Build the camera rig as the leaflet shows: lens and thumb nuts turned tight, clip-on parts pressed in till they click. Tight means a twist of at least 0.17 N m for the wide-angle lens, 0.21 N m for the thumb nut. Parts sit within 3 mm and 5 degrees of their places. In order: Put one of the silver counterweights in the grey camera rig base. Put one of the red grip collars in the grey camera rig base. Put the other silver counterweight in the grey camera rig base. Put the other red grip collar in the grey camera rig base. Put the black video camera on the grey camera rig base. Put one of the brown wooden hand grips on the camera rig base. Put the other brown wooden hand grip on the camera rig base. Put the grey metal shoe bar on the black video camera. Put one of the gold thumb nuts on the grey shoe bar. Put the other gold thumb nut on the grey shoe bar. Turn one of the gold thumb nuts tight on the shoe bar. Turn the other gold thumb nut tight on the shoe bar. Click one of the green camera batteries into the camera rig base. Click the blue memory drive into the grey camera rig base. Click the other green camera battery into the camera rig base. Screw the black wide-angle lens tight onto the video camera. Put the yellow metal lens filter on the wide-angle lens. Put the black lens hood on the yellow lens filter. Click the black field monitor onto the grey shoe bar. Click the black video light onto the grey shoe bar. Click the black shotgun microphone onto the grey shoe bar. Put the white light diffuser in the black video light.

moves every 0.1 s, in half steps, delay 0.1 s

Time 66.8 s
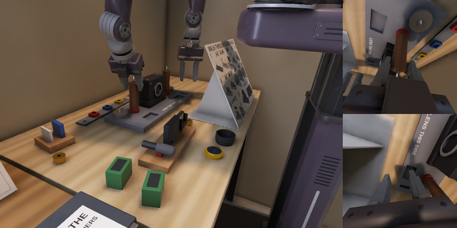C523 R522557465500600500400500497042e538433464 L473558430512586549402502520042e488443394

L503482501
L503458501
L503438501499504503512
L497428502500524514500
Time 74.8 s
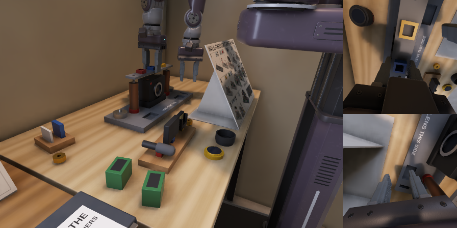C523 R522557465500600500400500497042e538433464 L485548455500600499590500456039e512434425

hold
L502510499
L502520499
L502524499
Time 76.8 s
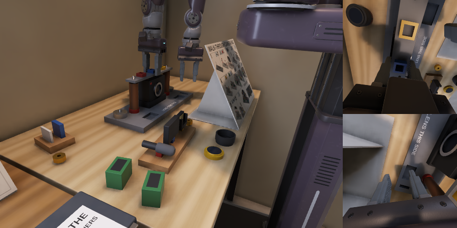C523 R522557465500600500400500497042e538433464 L485551455500600499590500456039e511436426

L502510499
hold
hold
L502504499500500500511
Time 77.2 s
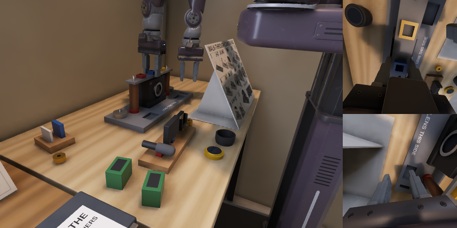C523 R522557465500600500400500497042e538433464 L485552455500600499589500455039e510437426

hold
L502504499
hold
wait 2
L502498499
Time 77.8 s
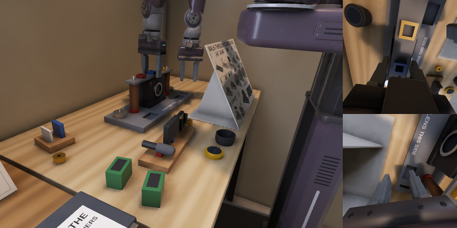C523 R522557465500600500400500497042e538433464 L485553455500600499589500455050e510437426

L502490499
L501474497
L501454497
R500500496 L492446479500494500492
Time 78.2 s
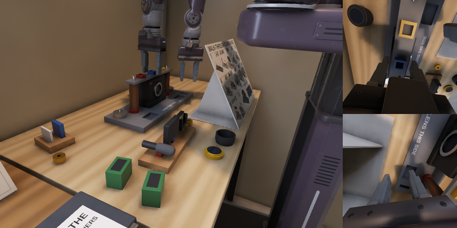C523 R522557465500600500400500497042e538433464 L485548455500600499589500455050e511435425

R493498493 L477454448500484500500
R480494480 L462472417500476500500
R462486462 L450494399500470500500
R449472445 L446510388500466500500
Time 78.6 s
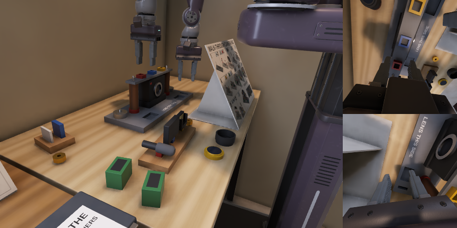C523 R519556463500600500400500497042e537432462 L479540443500600500595500467042e509426417

R441456426 L444518384500464500500
R451444408 L445524383498464501500
R471440398498500501500 L446528385498466501500
R497440393 L446530385498466501500
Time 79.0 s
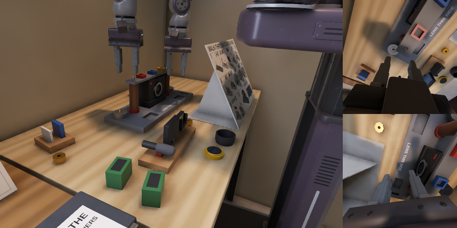C523 R507546446500600501400500497042e538428452 L467543419500600500600500493042e500426404

R523446391 L445534386498466501500
R549466398 L447536389498466501500
R567490408 L447540389497466502500
R563530432 L445544390497466502500
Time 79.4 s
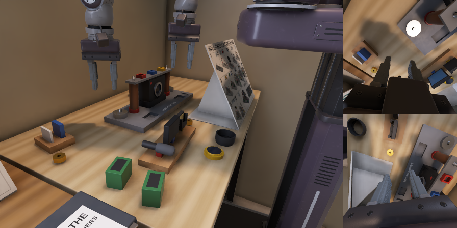C523 R513536424499600501400499497042e545421440 L455550395501600501598499518042e491432389

R539576464 L446548392498466501500
R518606487 L449552397498468501500
R506618498 L451556403498470501500
R504610502 L459556417498474501500
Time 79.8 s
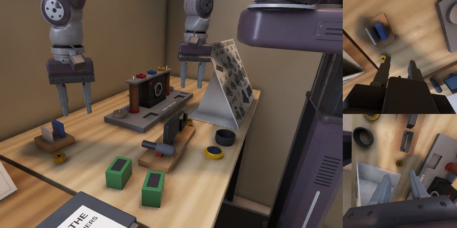C523 R520552416500600501400500497042e544429431 L444560373501600500591499541042e483444374

R505592504 L468554435497480502500
R505568504 L482544457498486504500
R505542504 L491528478499492503500
R504522502 L496516490
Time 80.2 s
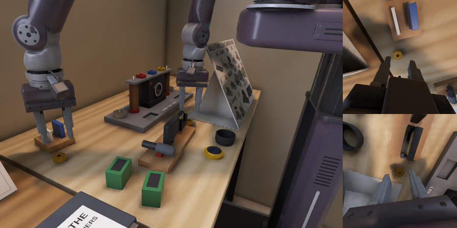C523 R520570417500600501400500497042e538446427 L438570361500600500585500553042e480457365

hold
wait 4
L501500502
hold
L501500502
